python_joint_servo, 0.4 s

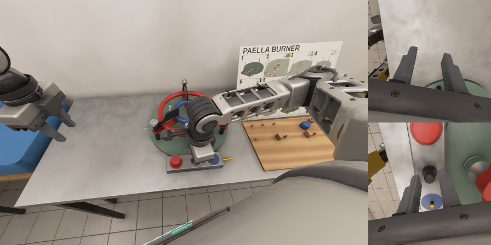R joints 63 47 -88 134 64 -89 4, 278 -135 914, 0 2 -100, 99 -12 0, 27. L joints 88 47 -85 105 89 -94 124, 435 193 1032, 0 0 -100, 91 -41 0, 38. Torso joints 475. Base. Head -22 52. Camera 110 -28 1342, 58 -23 -78, -37 -93 0
right.servo_j([1.105, 0.818, -1.542, 2.345, 1.123, -1.552, 0.074])
right.gripper.move(0.027)
left.servo_j([1.531, 0.822, -1.480, 1.840, 1.561, -1.637, 2.168])
left.gripper.move(0.038)
torso.move(0.475)
base.move(0.000, 0.000, 0.000)
head.move(-0.383, 0.899)

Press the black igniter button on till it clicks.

right.servo_j([1.120, 0.818, -1.526, 2.357, 1.151, -1.569, 0.081])
